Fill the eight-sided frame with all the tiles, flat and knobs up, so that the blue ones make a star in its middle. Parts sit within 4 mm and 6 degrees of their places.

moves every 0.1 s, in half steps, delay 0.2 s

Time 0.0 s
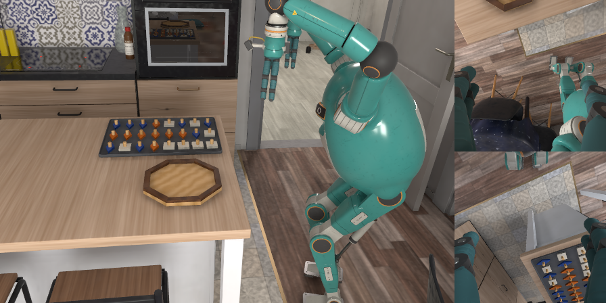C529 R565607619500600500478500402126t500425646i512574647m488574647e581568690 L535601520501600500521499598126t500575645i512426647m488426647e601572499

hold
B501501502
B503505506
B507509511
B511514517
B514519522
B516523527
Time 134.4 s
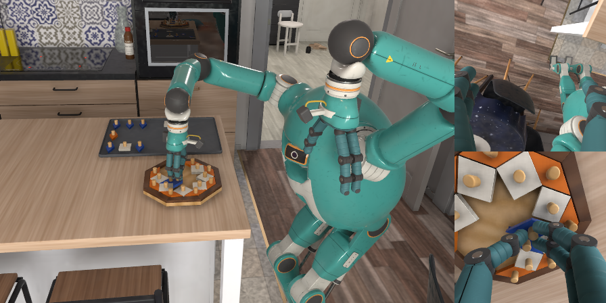C529 R469667503498600497472496404004t500489646i512511646m488509646e478606580 L552601411500600501466499594126t500575645i512426647m488426647e619572427

hold
R500502500502498500500
R500504500
R500508500
R500510500
R500510498
R499508496500498500500
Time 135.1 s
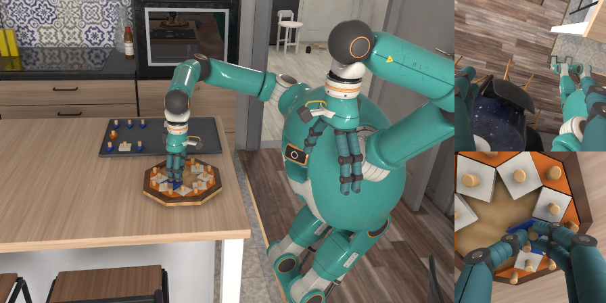C529 R469668503498600497473497404004t500489646i512511646m488509646e478607579 L552601410500600501466499594126t500575645i512426647m488426647e619572427

R500506498
R500506500t500503499i500499500m500499500e502494498
R500504500e502494498
hold
hold
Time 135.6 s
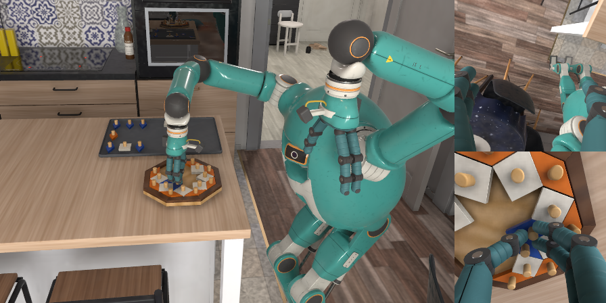C529 R469670503498600498473497404004t500489646i512511646m488509647e478606579 L552601411500600501466499594126t500575645i512426647m488426647e619572427

hold
R500502500t500502499
Rt500501500i500499500m500499500
Rt500499500i500501500m500501500
R500498500t500497500i500502500m500502500
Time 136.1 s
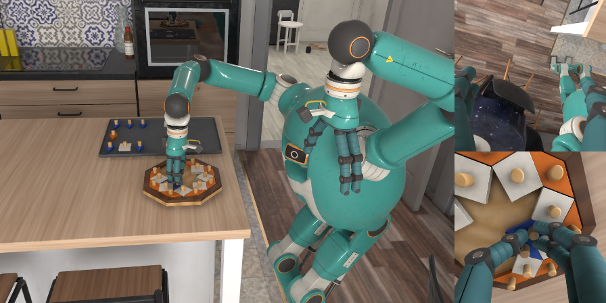C529 R469670503498600497473497404004t500490645i512512647m488510647e478607579 L552601411500600501466499594126t500575645i512426647m488426647e619572427

R500488500t500496500i500504500m500504500
R500476500t500495500i500505500m500505500
R498464502t500493500i500506500m500508500
R496460509500498500500i500504500
R485470527500494500500
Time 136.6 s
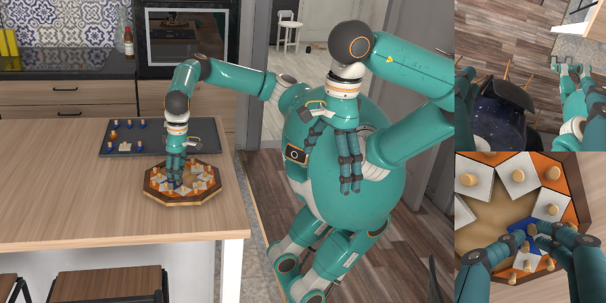C529 R469665503498600497473497404015t500484646i512517647m488515647e479605579 L552601411500600501466499594126t500575645i512426647m488426647e619572427

R470482547500492500500
R457494563500488500500
R450498577500486500500e501500565
R447500582500486500500e504504571
R447500582498486500500e504506564
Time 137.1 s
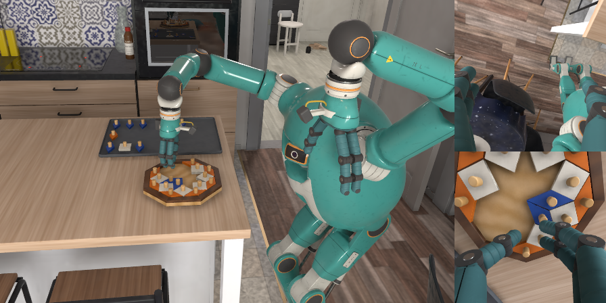C529 R460661517498600497482497402022t500480646i512519647m488519647e479604592 L552601411500600501466499594126t500575645i512426647m488426647e619572427

R449504581500484500500e505510558
R446498580500484500500e509508555
R446502580500486500500e510508549
R447500582500486500500e511504545
R449500581500486500500
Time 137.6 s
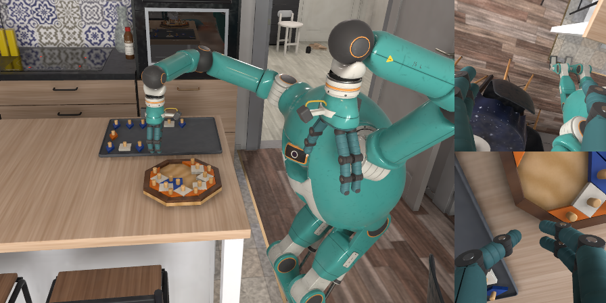C529 R445661540499600496496496400022t500480646i512519647m488519647e481606608 L552601411500600501466499594126t500575645i512426647m488426647e619572427

R448500579498486500500
R450506577498486500500
R453512572500486500500
R461518559500488500500
R472520542500492500500
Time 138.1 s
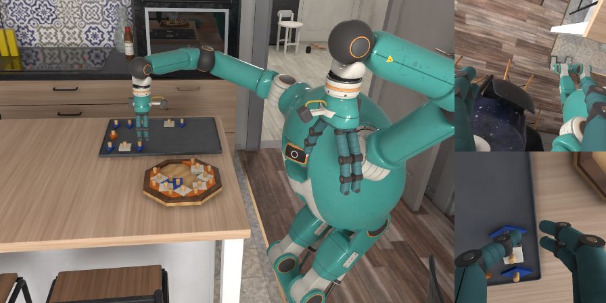C529 R431662562500600495510495401022t500480646i512519647m488519647e484609618 L552601411500600501466499594126t500575645i512426647m488426647e619572427

R483518526
R492514512500498502500
R497508505
hold
hold
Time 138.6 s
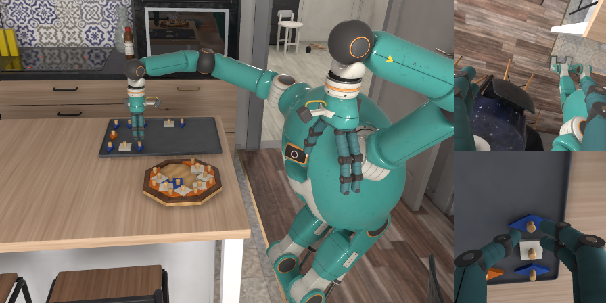C529 R427666568500600495514495401022t500480646i512519647m488519647e484612620 L552601411500600501466499594126t500575645i512426647m488426647e619572427

hold
R502510498t500505500i500495500m500494500e499498496
R501520496502502498500e497502494
R499524496t500505500i500495500m500494500e497506494
R498524498t500505500i500495500m500494500
R500518500t500505500i500495500m500494500
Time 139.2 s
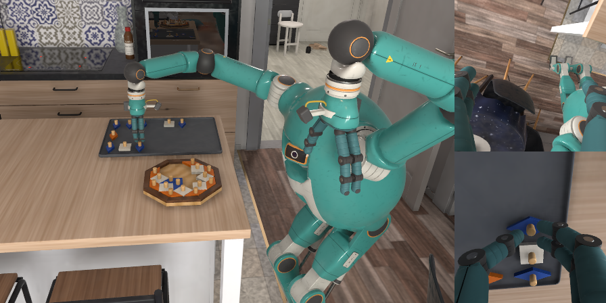C529 R427670568501600495513495401012t500485646i512515647m488514647e483612619 L552601411500600501466499594126t500575645i512426647m488426647e619572427

R500510500t500505500i500495500m500494500
R500504500t500501500i500495500m500499500
Rt500502499i500498499m500498499
Rt500503499m500498499
Rt500504499i500498499m500497499
R500498500m500497499
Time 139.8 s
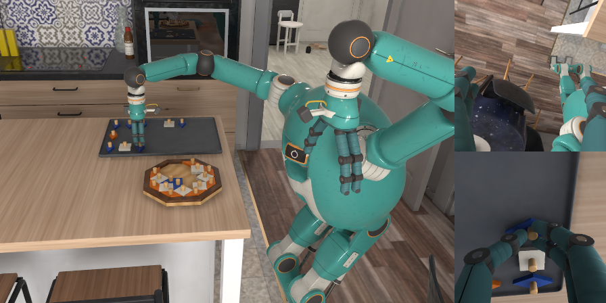C529 R427673568501600495513495401004t500489646i512510647m488509647e483613619 L552601411500600501466499594126t500575645i512426647m488426647e619572427

R500484500
R500468500
R504452497
R508446490500498500500
R523458471500494500500
R537478450500492500500
